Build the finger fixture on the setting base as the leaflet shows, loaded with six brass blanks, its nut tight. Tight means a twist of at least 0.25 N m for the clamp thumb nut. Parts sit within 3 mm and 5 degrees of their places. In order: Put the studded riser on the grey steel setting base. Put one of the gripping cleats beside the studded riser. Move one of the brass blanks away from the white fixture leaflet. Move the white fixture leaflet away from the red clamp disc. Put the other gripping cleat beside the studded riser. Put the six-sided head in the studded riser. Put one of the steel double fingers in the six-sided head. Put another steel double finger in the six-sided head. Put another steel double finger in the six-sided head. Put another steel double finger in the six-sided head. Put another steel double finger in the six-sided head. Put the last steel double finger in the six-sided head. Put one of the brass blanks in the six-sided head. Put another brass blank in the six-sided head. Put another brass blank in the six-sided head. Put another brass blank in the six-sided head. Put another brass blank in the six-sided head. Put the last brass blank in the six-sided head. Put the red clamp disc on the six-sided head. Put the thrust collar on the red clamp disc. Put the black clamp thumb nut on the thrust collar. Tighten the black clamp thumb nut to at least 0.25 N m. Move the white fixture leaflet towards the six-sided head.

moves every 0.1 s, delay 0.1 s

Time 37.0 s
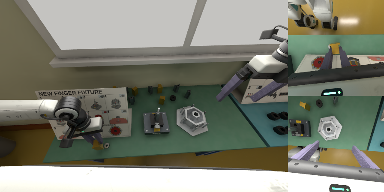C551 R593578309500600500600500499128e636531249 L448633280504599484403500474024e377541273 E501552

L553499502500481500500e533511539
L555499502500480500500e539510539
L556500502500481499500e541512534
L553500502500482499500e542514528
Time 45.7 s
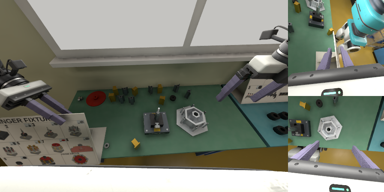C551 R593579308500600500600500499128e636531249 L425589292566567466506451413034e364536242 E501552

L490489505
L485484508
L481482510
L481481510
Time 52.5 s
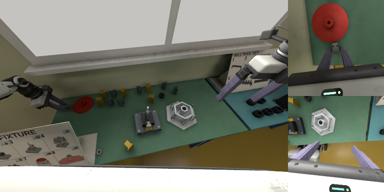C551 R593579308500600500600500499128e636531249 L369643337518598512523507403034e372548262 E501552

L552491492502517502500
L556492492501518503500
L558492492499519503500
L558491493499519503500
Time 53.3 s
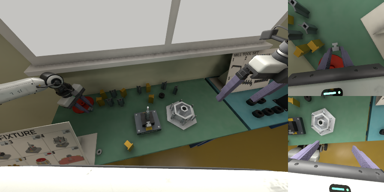C551 R593579308500600500600500499128e636531249 L418636331513599503466508406034e374545267 E501552

L557491494499519502500
L557492495499519502500
L557491496499520501500e526501532
L558491496498520501500e531500534
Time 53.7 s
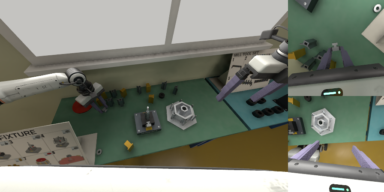C551 R593579308500600500600500499128e636531249 L444632328510600499440505420034e384547280 E501552

L557491496497520500500e536501534
L557491497497520500500e539501532
L557491498497520500500e543500530
L557491498497519499500
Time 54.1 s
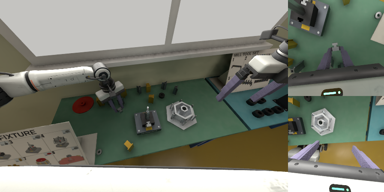C551 R593578308500600500600500499128e636531249 L469628327507599491418501443034e401547295 E501552

L556491498497519499500
L554493499498519499500
L551495499498517499500
L545499499498515498500
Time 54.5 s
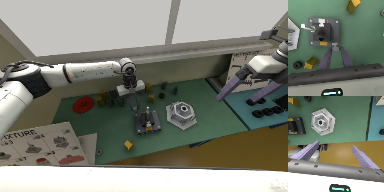C551 R593579308500600500600500499128e636531249 L493626326504599485405499468034e423548303 E501552

L533502499499512499500
L521504499500507499500
L511503499500503499500
hold
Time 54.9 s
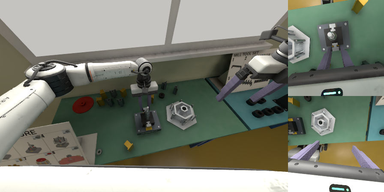C551 R593579308500600500600500499128e636531249 L503627326504598483402500480034e434549305 E501552

hold
L499499501500500500500
L499501501
L499504501
L499506501500501501500
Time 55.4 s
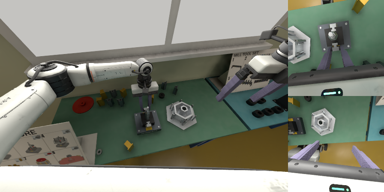C551 R593579308500600500600500499128e636531249 L503627326504598483402500480034e434549305 E501552

L500505501
L500505500
L500505500
L500506499
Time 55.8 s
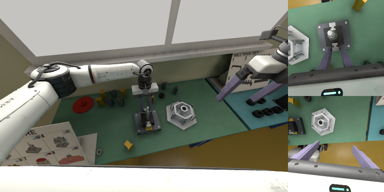C551 R593579308500600500600500499128e636531249 L503629326503598483402500481034e435550305 E501552

L500500500
hold
hold
hold
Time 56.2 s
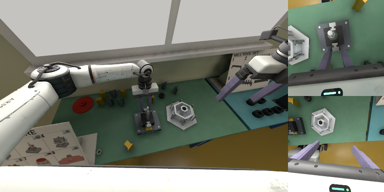C551 R593579308500600500600500499128e636531249 L503629326503598483402499481034e435550305 E501552

hold
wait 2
L499498500
L499497501
L500497500
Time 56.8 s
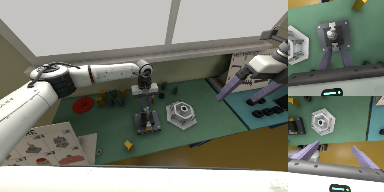C551 R593579308500600500600500499128e636531249 L503629326503598483402500481034e435550305 E501552

L501499498499499499500
L501502499
L500504500
L500505499
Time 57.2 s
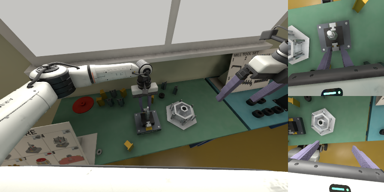C551 R593579308500600500600500499128e636531249 L503630326504598482402500480034e435550305 E501552

L500506499
L500506500
L500505500
L500505500
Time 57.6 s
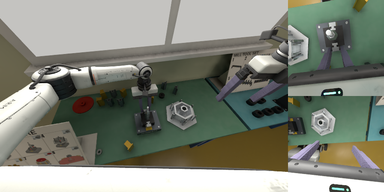C551 R593579308500600500600500499128e636531249 L503632326504598482402500480034e435552304 E501552

L500505499
L500505499
L500505500
L500506500
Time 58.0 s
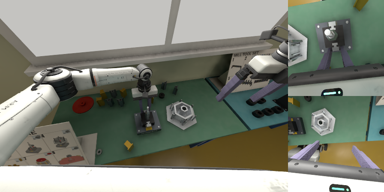C551 R593579308500600500600500499128e636531249 L503635326504598482402500480034e435553304 E501552

L500505500
hold
hold
R496506503500500500460 L500503500501500500510
R491513506500501500460
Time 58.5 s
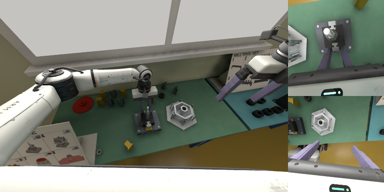C551 R593579309500600500600500499128e635531250 L503635326504598482402500480034e436553304 E501552

R483523511500501500460
R476533516500501500460
R471541521500502500460
R467545522500502500470 L499498500
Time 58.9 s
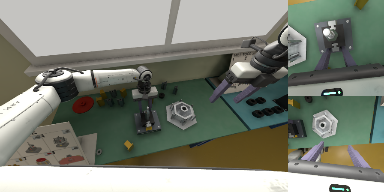C551 R585591314500600500600500497076e632534259 L503636326504598483402500480044e436554304 E501552

R466548523501502500500 L499492502
R466548523501502500500 L499485503
R470544520501502501500e480513528 L496482503500498501500
R476538516501502501500e482511522 L490482502500495501500
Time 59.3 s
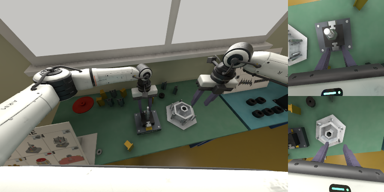C551 R570612324501600499600499494056e623541274 L503632327504598483402500480044e434551304 E501552

R484528511e487511514 L478485500500489502500
R491519506e493510506 L466487499501482504500
R497509503e497506502 L457488497502477504500
Re500500500 L451488496502475504500
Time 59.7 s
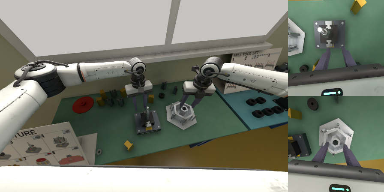C551 R564623328500600499600500493056e619545278 L491625327503599485409497460044e420547303 E501552

L449488496502473504500
L449487497502473504500
L449487497502473504500
L448488497502473504500
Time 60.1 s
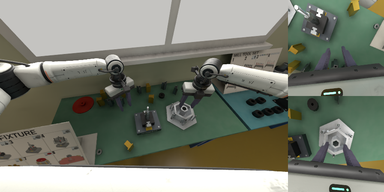C551 R564623328500600500600500493056e619544278 L469620325503600491433495426044e399542294 E501552

L448488496502473504500
L449488496502473503500
L449488497502473502500
L449488497502474502500
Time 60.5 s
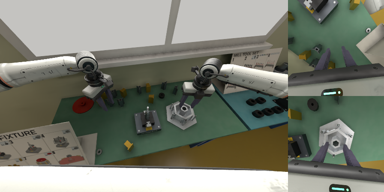C551 R564623328500600500600500493056e619544278 L446614323501600496469496405044e383539280 E501552

L453489497502476502500
L460490497502479502500
L471493498502485501500e487493480
L482496499501491501500
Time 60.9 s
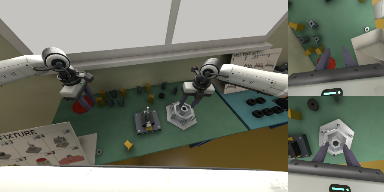C551 R564623328500600500600500493056e619544278 L427610322500600500503500400044e374536268 E501552

L492498499500495501500
L498499500
hold
hold
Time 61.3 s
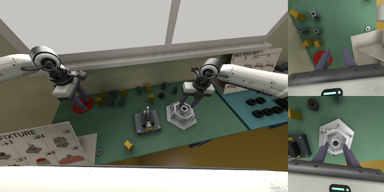C551 R564623328500600500600500493056e619544278 L424609322500600501510501400044e373536267 E501552

R499507500
R499516500
R499523500
R500527500
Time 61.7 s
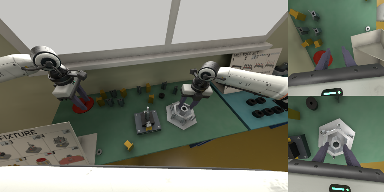C551 R564629328500600500600500493056e618547278 L424609322499600500510501400044e373536267 E501552

R500524500
R500518500
R500509500
hold
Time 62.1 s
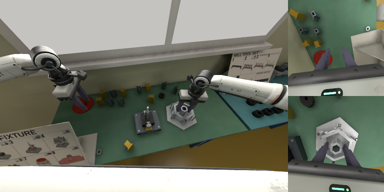C551 R564637328500600500600500493056e617550279 L424609322499600500510501400044e373536267 E501552

R500500500
R500500500500500500460
R500500500500500500460
R500499500500500500460
R500499500500500500460
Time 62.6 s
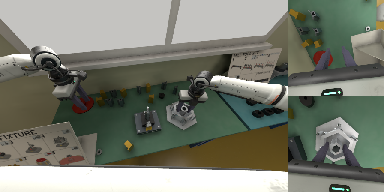C551 R564637328500600500600500493039e617550279 L424609322499600500510500400044e373536267 E501552

R500500500500500500490
R500500500500500500490
R500498500500500500490
R499491500
R496481499
R489463498500501502500
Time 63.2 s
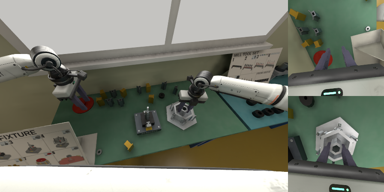C551 R564636327500600499600500493040e617549278 L423609322499600500510500400044e373536266 E501552

R481450496500502504500
R476441494499503504500
R473442492499503504500
R470446492499503505500
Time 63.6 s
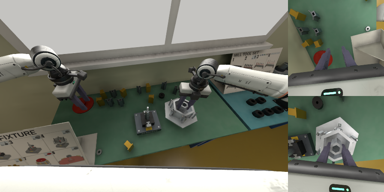C551 R555617325496600497599504489040e617543280 L424609322499600500510500400044e373536266 E501552

R469449490499503506500
R469450491499503505500
R467452491499504504500e488479513
R462457491499505503500
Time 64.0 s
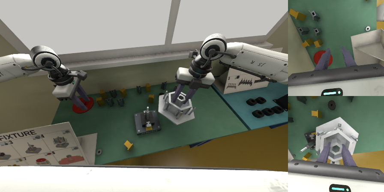C551 R542597321489599495598510484040e612535285 L423609322499600500510500400044e373536267 E501552

R458464490500505501500
R454474489501505498500
R452483489501505495500
R452490490501505494500
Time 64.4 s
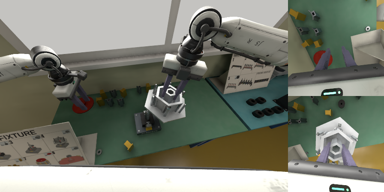C551 R523584316491600496597508475040e596529296 L424609322499600500510500400044e373536267 E501552

R456495491502505494500
R468500494502504496500
R481503497502503497500
R493501499
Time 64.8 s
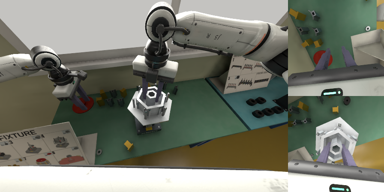C551 R507585313500600499595500468040e580526302 L424609322499600500510500400044e373536267 E501552

hold
hold
hold
R500499499
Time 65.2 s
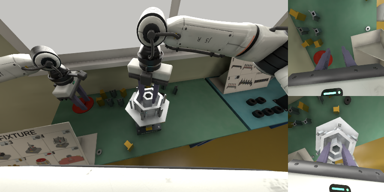C551 R506586313500600500595500468040e579526302 L424609322499600500510500400044e373536266 E501552

R500503498501499500500
R501506498
R501507499500500500500
R500510500
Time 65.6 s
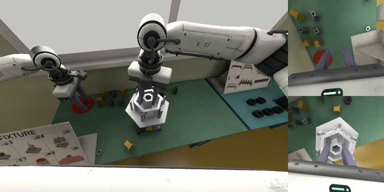C551 R506590313500600500595500468040e580529302 L424609322499600500510500400044e373536266 E501552

R500512500
R500514499
R500513499
R500511499
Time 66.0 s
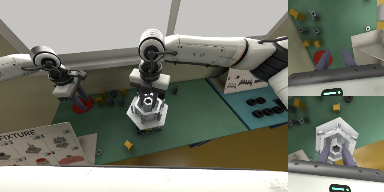C551 R506598313500600500595500468040e580533302 L424609322499600500510500400044e373536266 E501552

R500509499
R500510499
R500512500
R500516500
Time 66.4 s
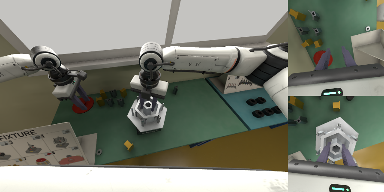C551 R506605313500600500595500468040e580537302 L424609322499600500510500400044e373536266 E501552

R500518499
R500516499
R500513499
R499508499
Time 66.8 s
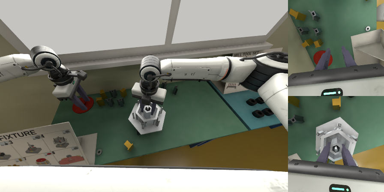C551 R506614313500600500595500468040e580541302 L424609322499600500510500400044e373536266 E501552

R500505499
R500501499
R500499499
R500498499
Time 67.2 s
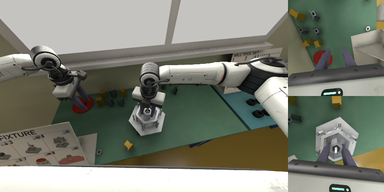C551 R506618313500600500595500468040e580543302 L424609322499600500510500400044e373536266 E501552

hold
hold
R500495500
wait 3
R500500500500500500512 L502502502501505500496
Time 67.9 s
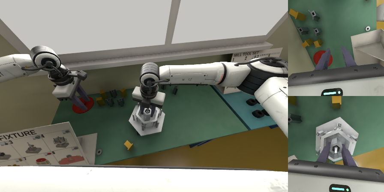C551 R506618313500600500595500468040e580543302 L424609322499600500510500400044e373536266 E501552

L506505506502512501500
L512509511504521502500
L516512515505530503500
L519515518506536505500
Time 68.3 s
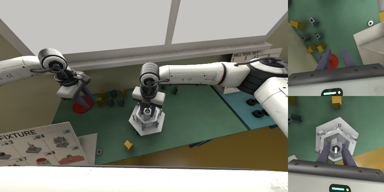C551 R506618313500600500595500468052e580543302 L428613326498600506479505402040e376537271 E501552

R500499499 L521516520506539506500
R500494499 L522517520506540507500e516504520
R500487499 L521516521506539508500e517503520
R500479499 L519515520505536509500e517503519
